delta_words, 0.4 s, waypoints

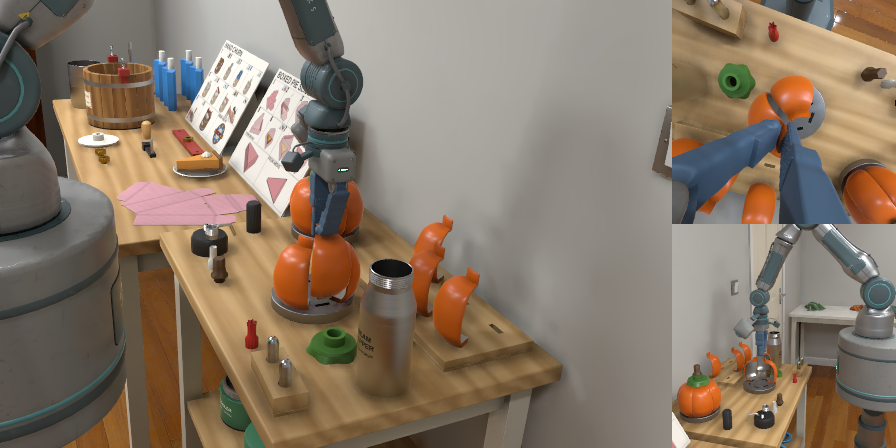R 1 466 1058, -1 100 1, -43 -1 90, 7. Base. Camera 622, 2 40 92, 100 -5 0

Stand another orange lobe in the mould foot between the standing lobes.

R left 3 down 1 away 6 tipaway 0 close 6 B500500500
